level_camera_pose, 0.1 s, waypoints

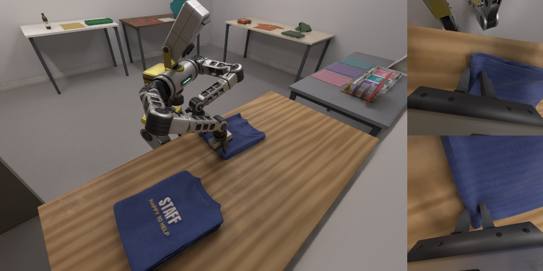R 111 721 699, 16 98 10, 82 -18 54, 23. L 9 721 855, 16 98 10, 81 -19 55, 23. Base. Camera 1540, 1 65 76, 100 -2 0
R528680425516598510582482554023 L502680464516598510581481555023 B500500500

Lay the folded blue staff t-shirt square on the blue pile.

R529681426516598510582481554016 L503681464516598511581481555015
